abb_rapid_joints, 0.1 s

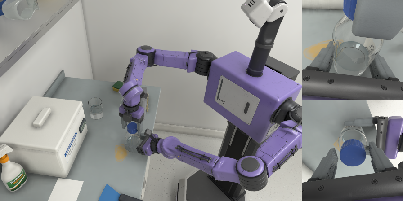R joints 91 51 96 100 52 119 160, 514 -219 132, 0 0 -100, -48 88 0, 66. L joints 80 8 72 85 0 15 78, 513 -222 38, 37 -85 -37, -92 -40 0, 70. Torso joints 778. Camera 923 433 958, -47 -60 -65, -80 60 3
T_ROB_R: MoveAbsJ [91.1,51.0,96.1,100.2,51.6,119.3,160.4], vmax, fine, tool0;
T_ROB_R: g_MoveTo 65.8;
T_ROB_L: MoveAbsJ [79.7,8.1,72.4,85.3,-0.1,15.3,78.3], vmax, fine, tool0;
T_ROB_L: g_MoveTo 69.6;
Set_torso [777.9];

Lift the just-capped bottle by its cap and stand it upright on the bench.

T_ROB_R: MoveAbsJ [94.4,51.0,92.2,100.0,54.7,116.9,133.0], vmax, fine, tool0;
T_ROB_L: MoveAbsJ [79.7,8.1,72.4,85.3,0.0,15.3,78.3], vmax, fine, tool0;
T_ROB_L: g_MoveTo 59.5;
